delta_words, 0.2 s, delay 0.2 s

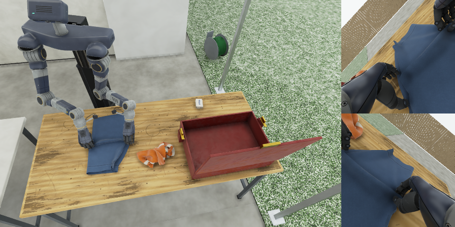R -497 1244 669, 9 100 0, 27 -2 -96, 0, tips 20 45 121, 22 60 126, 5 58 124, -12 53 122, -27 55 110. L -257 1235 722, 2 100 -2, 6 2 100, 73, tips 15 -3 125, 21 -90 126, 4 -91 125, -13 -91 122, -27 -91 108. Base. Camera 1262, 2 80 60, 100 -3 0

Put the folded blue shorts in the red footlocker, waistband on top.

R down 4 away 1 tipaway 0t501531481i497475489m500489495r500500500l500500500 L right 1 down 11 near 1 open 1t500500500i500500500m500499500r500500500l500500500
